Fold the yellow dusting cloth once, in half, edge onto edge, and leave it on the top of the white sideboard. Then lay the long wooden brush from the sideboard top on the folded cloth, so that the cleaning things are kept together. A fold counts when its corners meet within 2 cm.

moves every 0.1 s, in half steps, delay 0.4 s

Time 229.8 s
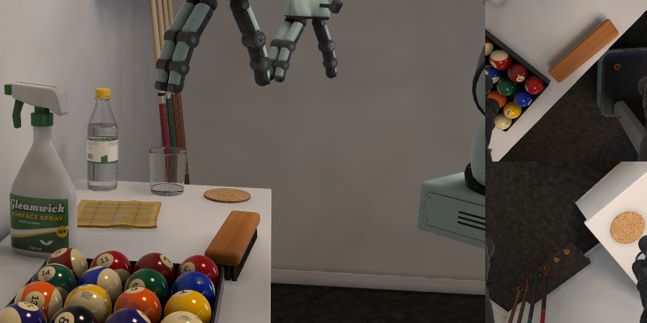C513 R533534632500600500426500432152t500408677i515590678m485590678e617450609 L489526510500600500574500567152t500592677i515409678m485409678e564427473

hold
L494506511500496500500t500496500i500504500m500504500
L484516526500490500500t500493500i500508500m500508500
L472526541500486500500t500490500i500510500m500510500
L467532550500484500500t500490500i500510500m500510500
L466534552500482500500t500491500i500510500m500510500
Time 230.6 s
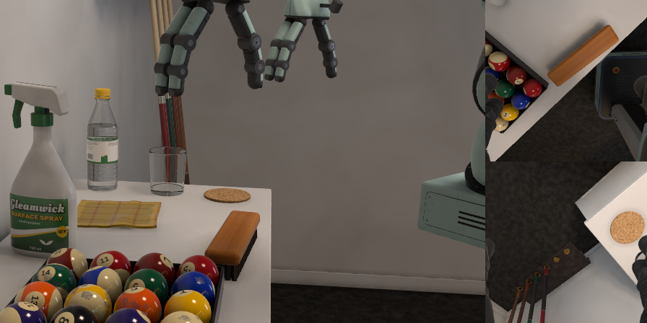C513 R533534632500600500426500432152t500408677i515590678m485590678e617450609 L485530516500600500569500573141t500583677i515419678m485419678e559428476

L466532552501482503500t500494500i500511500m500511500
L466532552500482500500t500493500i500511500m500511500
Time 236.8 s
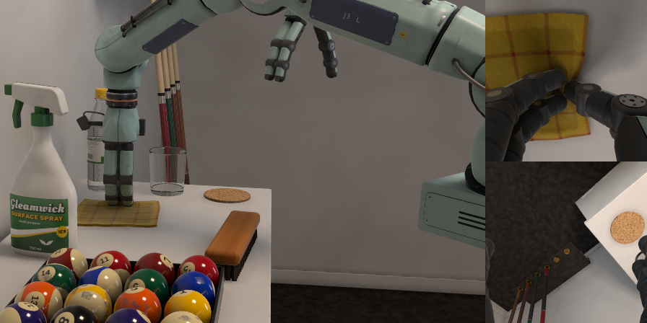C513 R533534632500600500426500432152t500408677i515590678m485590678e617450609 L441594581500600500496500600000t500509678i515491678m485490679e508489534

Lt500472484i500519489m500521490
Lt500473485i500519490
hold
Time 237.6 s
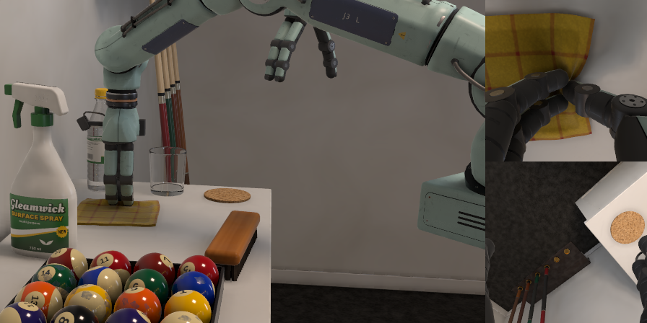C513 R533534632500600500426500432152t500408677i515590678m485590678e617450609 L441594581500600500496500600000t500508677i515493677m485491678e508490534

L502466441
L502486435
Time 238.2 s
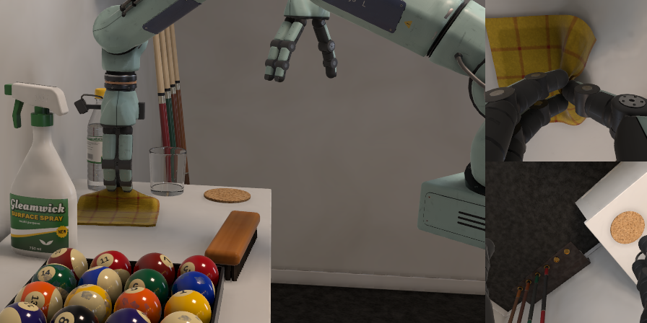C513 R533534632500600500426500432152t500408677i515590678m485590678e617450609 L442584570500600500496500600000t500507677i515493677m485491678e510477525

L501514492
hold
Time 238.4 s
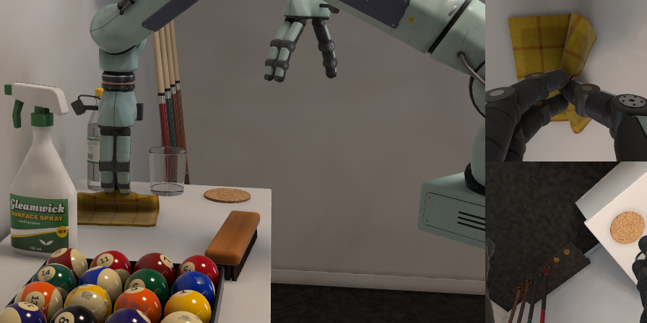C513 R533534632500600500426500432152t500408677i515590678m485590678e617450609 L442586564500600500496500600000t500507677i515493677m485491678e509476522

hold
hold
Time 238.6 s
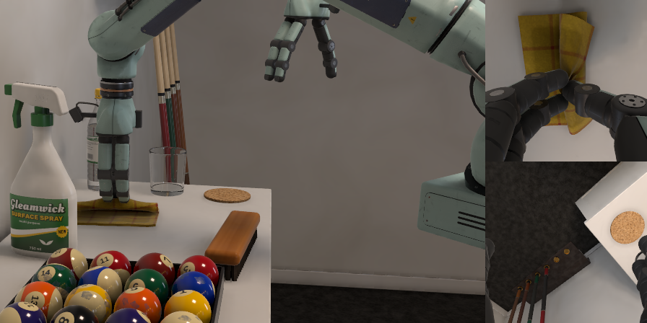C513 R533534632500600500426500432152t500408677i515590678m485590678e617450609 L442588561500600500496500600000t500507677i515493677m485491678e509476521

L501500496t500478487i500515492m500517492
L500500494t500492494i500504497m500506496
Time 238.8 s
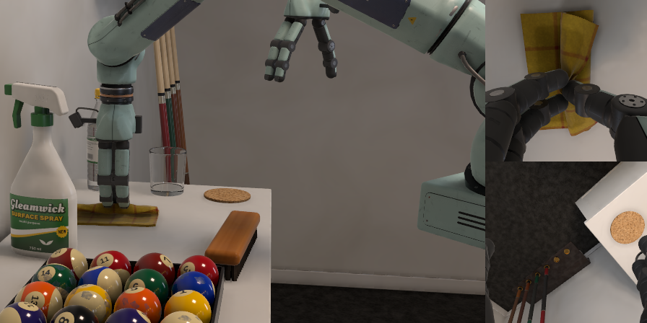C513 R533534632500600500426500432152t500408677i515590678m485590678e617450609 L442590561500600500496500600000t500507677i515493677m485491678e509476521

L500498489t500509499i500491500m500492500
L501496485t500515500i500486501m500488500
L500494481t500516502i500484502m500486502
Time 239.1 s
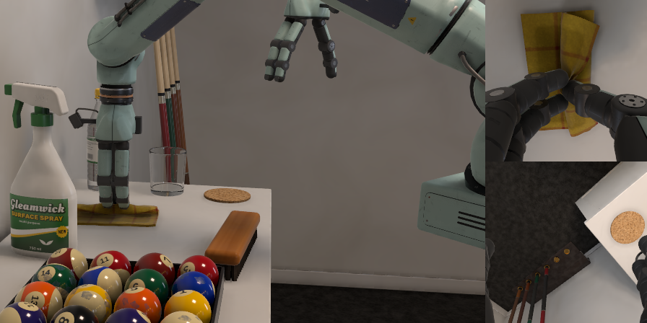C513 R533534632500600500426500432152t500408677i515590678m485590678e617450609 L442590560500600500496500600000t500508677i515493677m485491678e509476521

L502490477t500509501i500491501m500492501
L501482475t500502500i500497500m500497500
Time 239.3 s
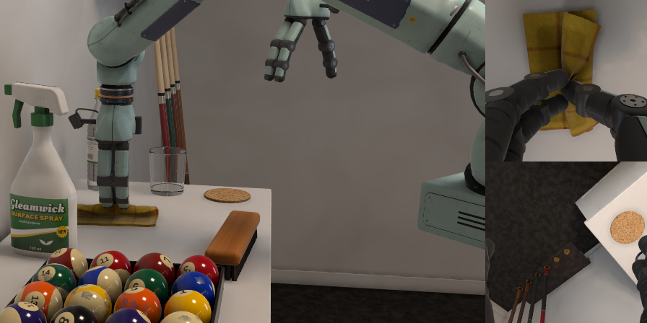C513 R533534632500600500426500432152t500408677i515590678m485590678e617450609 L442589559500600500496500600000t500509675i515492676m485490677e509476520

L501476473
L502468475i500501500m500501500
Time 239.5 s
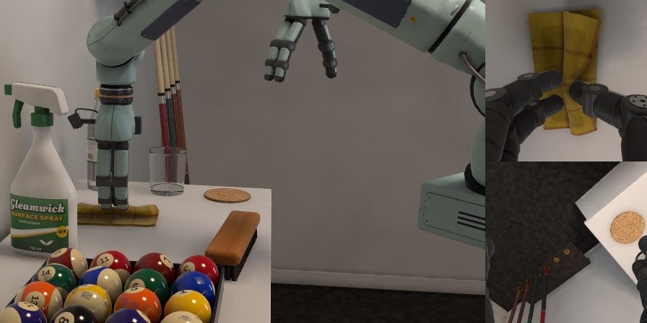C513 R533534632500600500426500432152t500408677i515590678m485590678e617450609 L442589557500600500496500600016t500520676i515481678m485481678e509475519

L502464482
L502474490
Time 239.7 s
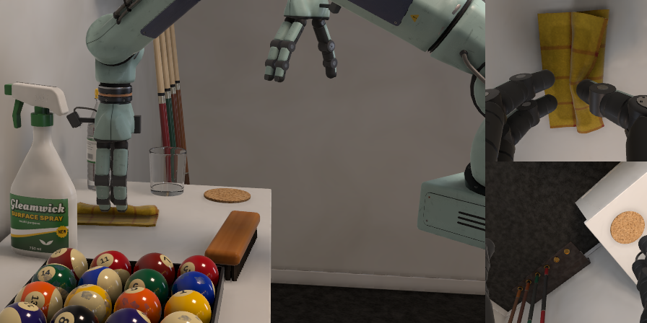C513 R533534632500600500426500432152t500408677i515590678m485590678e617450609 L442587555500600500496500600022t500523676i515478678m485478678e509473517

hold
hold
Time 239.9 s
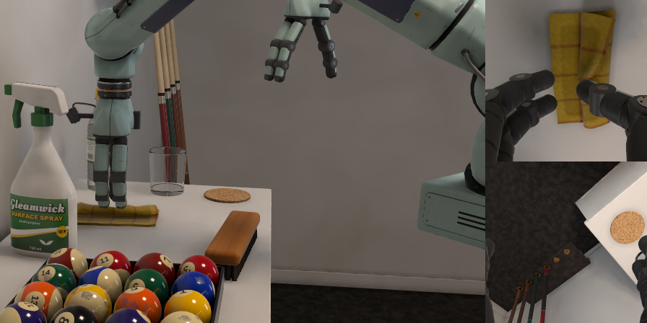C513 R533534632500600500426500432152t500408677i515590678m485590678e617450609 L443583551500600500496500600021t500523676i515479678m485479678e510470515

hold
L499502521508500501500
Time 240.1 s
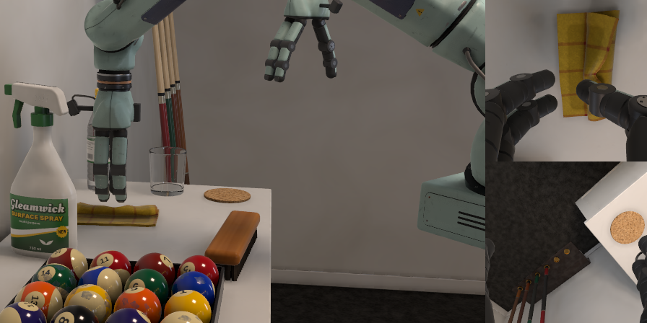C513 R533534632500600500426500432152t500408677i515590678m485590678e617450609 L443581551500600500496500600021t500523676i515479678m485479678e511468514

L499504544515500501500
L497508567519500500500e488518498
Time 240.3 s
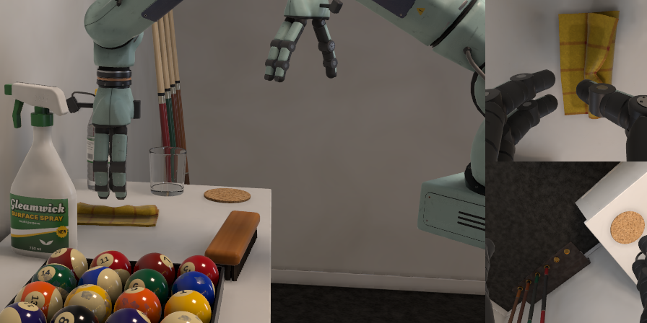C513 R533534632500600500426500432152t500408677i515590678m485590678e617450609 L443581551500600500496500600021t500523676i515479678m485479678e511468514

L497510580519500500500
L498510582521500501500
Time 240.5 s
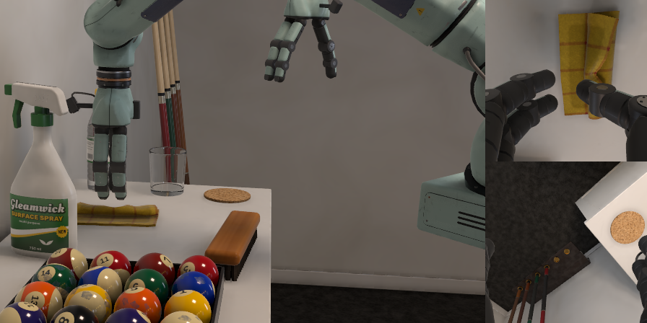C513 R533534632500600500426500432152t500408677i515590678m485590678e617450609 L443581552500600502496498600021t500523676i515479678m485479678e511469514

L497510580519500500500
L497520561513498500500
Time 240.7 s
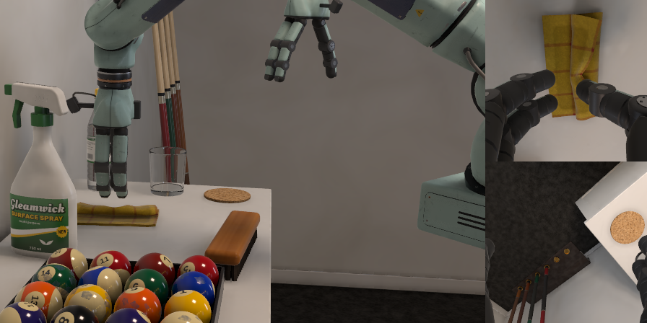C513 R533534632500600500426500432152t500408677i515590678m485590678e617450609 L442582561500599510496490599021t500523676i515479678m485479678e510470514

L498532540
L500534519
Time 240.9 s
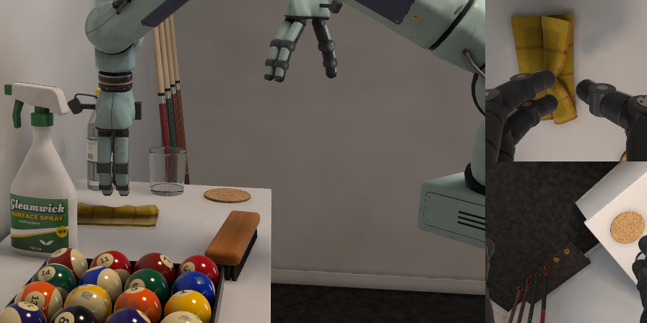C513 R533534632500600500426500432152t500408677i515590678m485590678e617450609 L442583570500599517496483598021t500523676i515479678m485479678e509473515

L501528504
L501514485
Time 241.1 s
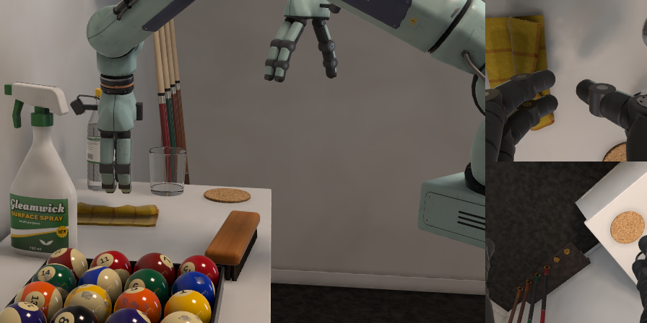C513 R533534632500600500426500432152t500408677i515590678m485590678e617450609 L441585575500598520495480598021t500523676i515479678m485479678e508476517

L503504469
L502496460
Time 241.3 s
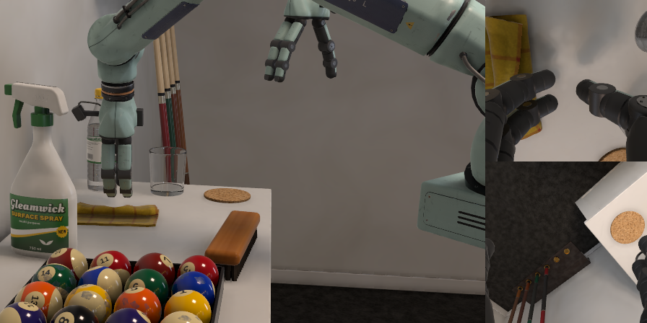C513 R533534632500600500426500432152t500408677i515590678m485590678e617450609 L441589578500598521495479598021t500523676i515479678m485479678e507479519

L501494456
L501492456
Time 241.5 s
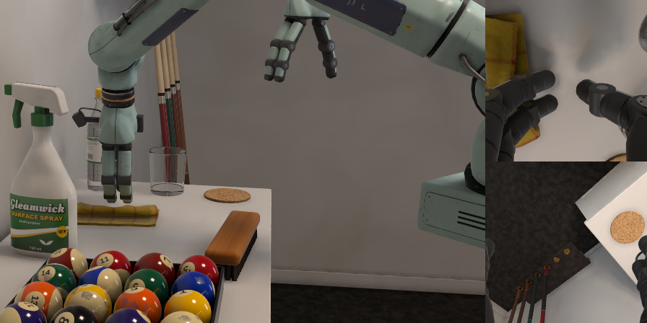C513 R533534632500600500426500432152t500408677i515590678m485590678e617450609 L441591577500598521495479598021t500523676i515479678m485479678e506480519

L503492456
L503490456
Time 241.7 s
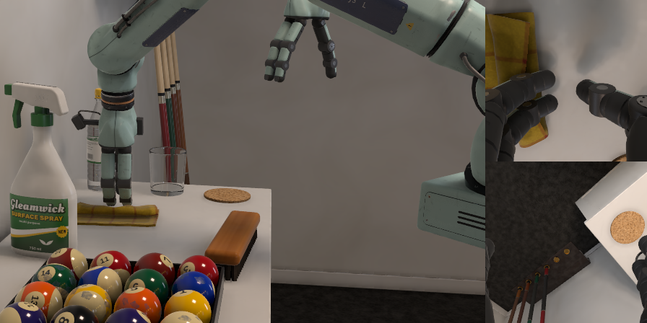C513 R533534632500600500426500432152t500408677i515590678m485590678e617450609 L442590573499598521495479598021t500523676i515479678m485479678e506478516

L503490456
L502482460492500499500
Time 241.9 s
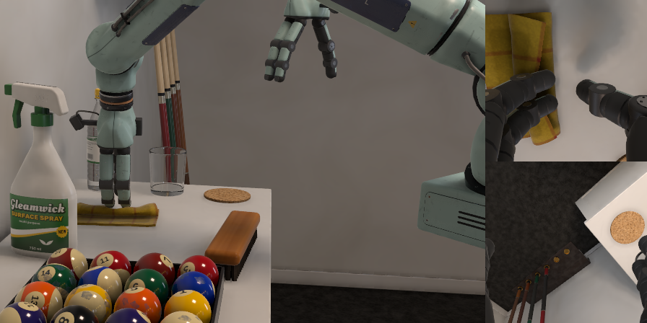C513 R533534632500600500426500432152t500408677i515590678m485590678e617450609 L442590568499598521495479598021t500523676i515479678m485479678e507476513

L500474470485502501500
L501470485479502499500e512488526
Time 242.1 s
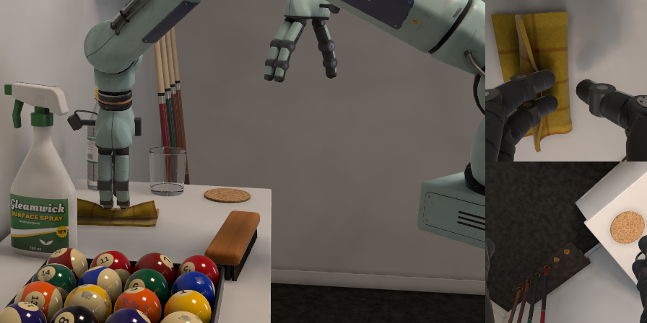C513 R533534632500600500426500432152t500408677i515590678m485590678e617450609 L442589563499598521495479598021t500523676i515479678m485479678e507474510

L501474492477500498500e509496533
L501484498484498498500
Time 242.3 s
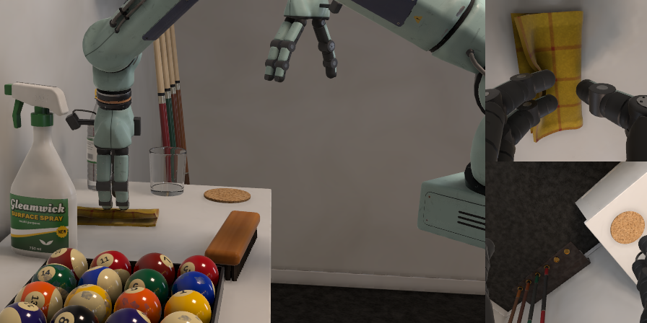C513 R533534632500600500426500432152t500408677i515590678m485590678e617450609 L442587559499598519495481598021t500523676i515479678m485479678e508472508

L500494500
hold
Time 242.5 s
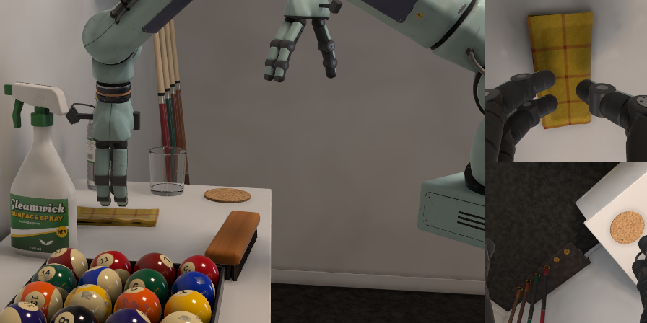C513 R533534632500600500426500432152t500408677i515590678m485590678e617450609 L442584557499599512496487599021t500523676i515479678m485479678e509470510

hold
L513488494494514500500t500502500i500498500m500498500
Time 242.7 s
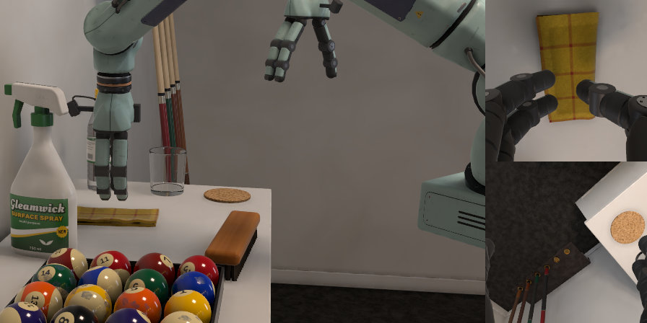C513 R533534632500600500426500432152t500408677i515590678m485590678e617450609 L442582556500600506495494600021t500523676i515479678m485479678e510470513

L527476484489526500500t500506500i500494500m500494500
L536476477491534501500t500509500i500491500m500491500
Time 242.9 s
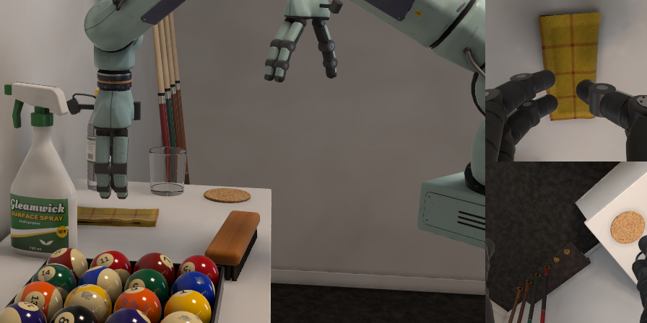C513 R533534632500600500426500432152t500408677i515590678m485590678e617450609 L442582556500600505495495600021t500523676i515479678m485479678e510470514

L540486472496536501500t500510500i500489500m500489500
L541494470500538500500t500511500i500489500m500489500
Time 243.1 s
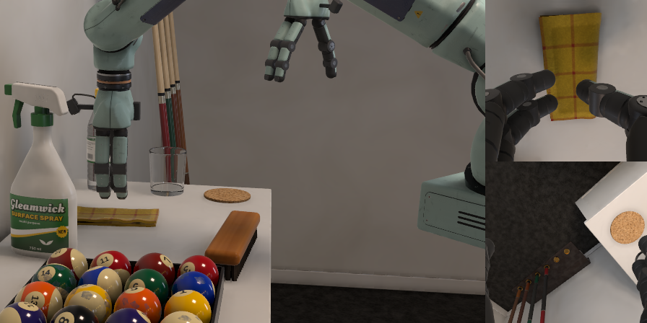C513 R532534632500600500426500432152t500408677i515590678m485590678e617450609 L444581555500600503501497600023t500524676i515478678m485478678e511469514

L542496471500540500500t500511500i500489500m500488500
L543498469500540500500t500511500i500489500m500488500
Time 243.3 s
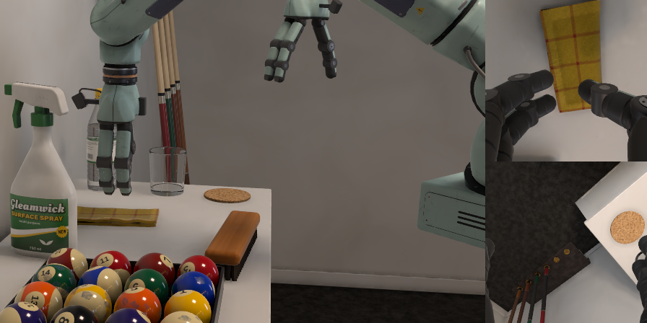C513 R533534632500600500426500432152t500408677i515590678m485590678e617450609 L447579553500600500511500599031t500528676i515474678m485474678e513465513

L543498469501538498500t500511500i500488500m500488500
L541498470501538498500t500511500i500488500m500489500
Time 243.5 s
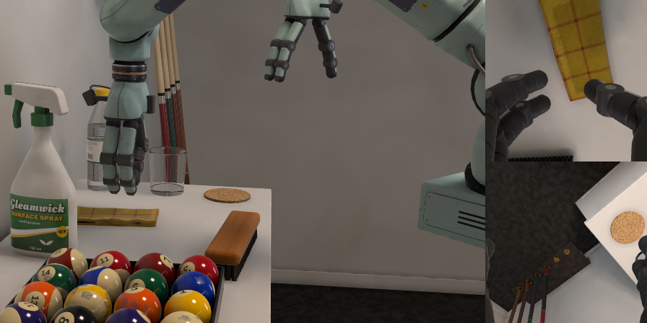C513 R533534632500600500426500432152t500408677i515590678m485590678e617450609 L452578549500600500528500596048t500536676i515466678m485466678e515461509

L541498470498538499500t500508500m500492500
L542498471498538499500
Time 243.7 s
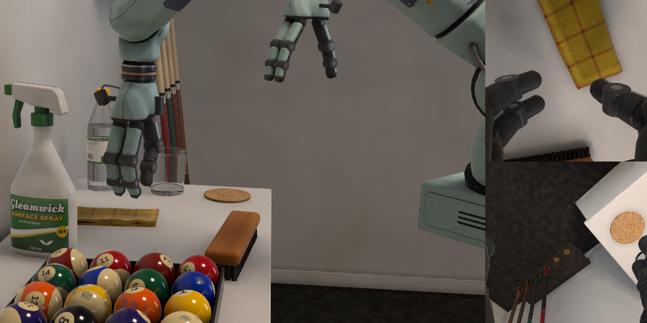C513 R533534632500600500426500432152t500408677i515590678m485590678e617450609 L456578547499600500539500592058t500541676i515461678m485460678e517458506

L542498471500538500500
L541498470501538498500
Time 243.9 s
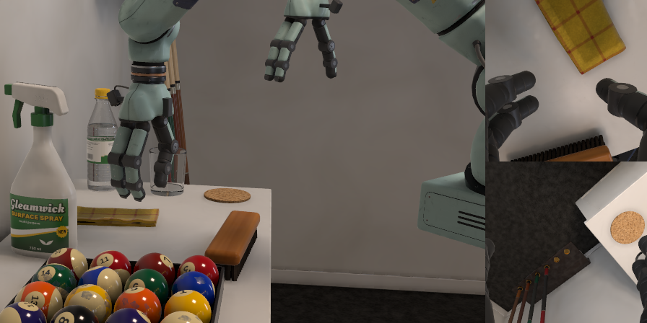C513 R533534632500600500426500432152t500408677i515590678m485590678e617450609 L460578543500600501551500586072t500548676i515453678m485453678e519455502

L541498470499538497500e517482466
L540498472500540500500
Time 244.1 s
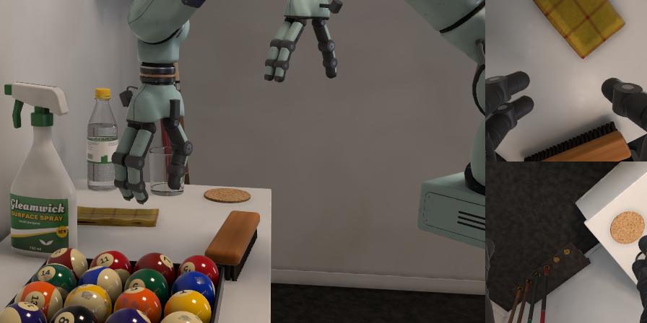C513 R533534632500600500426500432152t500408677i515590678m485590678e617450609 L465577540500600500563500578080t500552676i515450678m485450678e521452500

L538498471500538500500
L537498473500538500500
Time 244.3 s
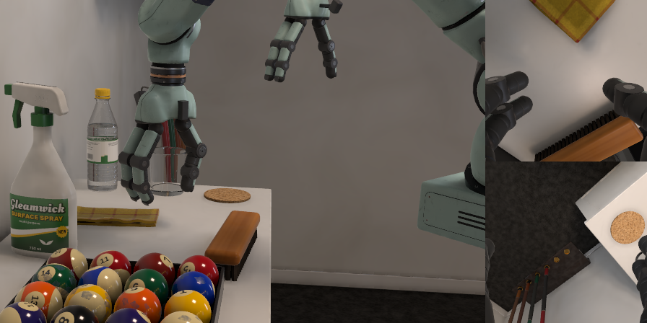C513 R533534632500600500426500432152t500408677i515590678m485590678e617450609 L469577537500600500573500568081t500552676i515449678m485449678e523450496

L537498475499538497500
L537498473499538497500
